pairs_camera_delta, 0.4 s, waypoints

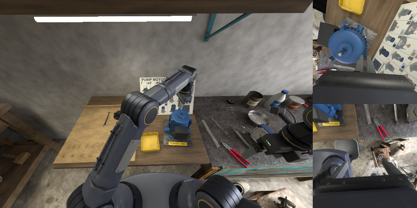R 373 182 384, 0 69 73, 100 -2 2, 104. L 149 12 677, 0 69 72, -32 -68 66, 9. Base. Camera 1575, 0 -69 -73

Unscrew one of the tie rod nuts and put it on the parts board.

R: position x=+0 y=+0 z=+0 rotation rx=-0.2 ry=-0.2 rz=-0.2 | L: position x=+1 y=+0 z=+0 rotation rx=-0.1 ry=+0.5 rz=+0.5 grip=+15 | base forward=+0 left=+1 turn_left=+0.0
